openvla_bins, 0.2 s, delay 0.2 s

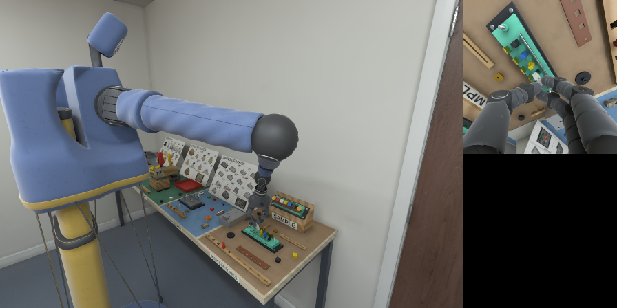R 130 346 1122, -5 90 43, -99 -1 -10, 0, tips 0 -8 176, 15 12 178, -15 4 175. Base. Camera 720, -1 -96 -26

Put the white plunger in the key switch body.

127 132 129 128 128 128 0 128 128 128 128 128 128 128 128 128 128 128 128
